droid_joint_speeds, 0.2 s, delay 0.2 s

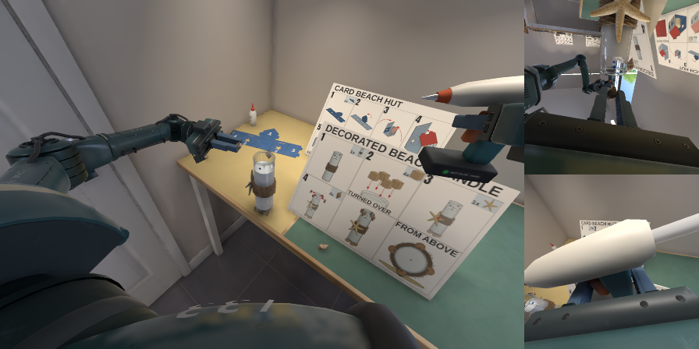R joints 62 43 -41 125 39 -82 -136, 539 -154 392, 87 23 -44, 26 -96 0, 55. L joints 56 61 -70 63 -9 87 66, 491 305 237, 6 -100 0, 99 6 15, 16. Torso joints 473. Base. Camera 104 36 566, 65 32 -69, 44 -90 0

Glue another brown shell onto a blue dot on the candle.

[0.00, 0.00, 0.00, 0.00, 0.00, 0.00, 0.00, 0.52, -0.03, -0.03, 0.00, 0.02, 0.00, -0.05, -0.03, 0.90, 0.000, 0.000, 0.000, 0.00]
